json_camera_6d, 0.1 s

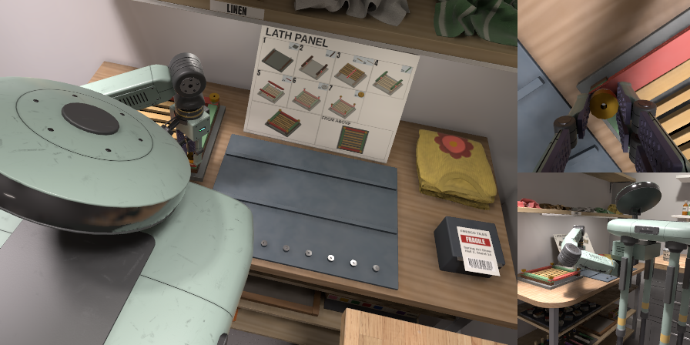R -167 -46 1055, -8 63 77, -72 -58 39, 27. Base. Camera 1682, 8 -63 -77
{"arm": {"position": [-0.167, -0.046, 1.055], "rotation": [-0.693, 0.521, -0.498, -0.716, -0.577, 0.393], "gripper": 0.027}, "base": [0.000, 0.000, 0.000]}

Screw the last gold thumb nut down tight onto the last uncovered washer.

{"arm": {"position": [-0.166, -0.047, 1.056], "rotation": [-0.694, 0.521, -0.497, -0.715, -0.578, 0.393], "gripper": 0.037}, "base": [0.000, 0.000, 0.000]}
